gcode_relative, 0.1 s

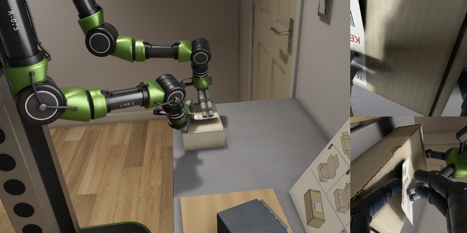R 438 64 883, 32 82 -47, 16 44 88, 16, tips 0 -17 146, 12 15 147, -12 15 146. L 509 168 832, 1 -37 -93, -2 93 -37, 126, tips 0 75 145, 12 -78 145, -12 -79 145. Base. Camera 352 -941 1423, 4 88 -47, 99 -9 -9

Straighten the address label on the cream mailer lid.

T1 G91 G1 X0.0 Y0.0 Z0.0 A0.0 B0.0 C0.0 S14.0
T2 G91 G1 X0.0 Y0.0 Z0.0 A0.0 B0.0 C0.0 S120.9
T2 M100 (middle) 0.0 1.3 0.6
